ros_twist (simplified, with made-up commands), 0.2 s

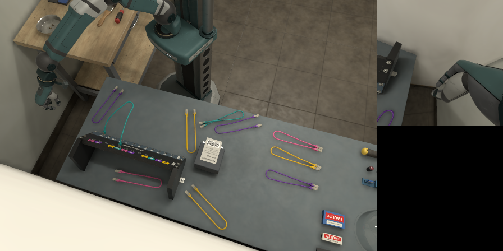R 724 -36 1080, -5 1 -100, 100 -8 -5, 2, tips 15 34 124, 16 59 126, 6 44 74. Base. Camera 653 793 2090, -24 -29 -93, -69 72 -5

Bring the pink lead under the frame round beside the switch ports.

twist: {linear: {x: 0.000, y: 0.000, z: 0.000}, angular: {x: 0.00, y: 0.00, z: 0.00}}
gripper: {position: 0.003}
thumb: {thumb_x: 0.000, thumb_y: 0.000, thumb_z: 0.000}
index: {index_x: 0.000, index_y: 0.000, index_z: 0.000}
middle: {middle_x: 0.000, middle_y: 0.000, middle_z: 0.000}
cmd_vel: {linear: {x: 0.000, y: 0.000}, angular: {z: 0.57}}
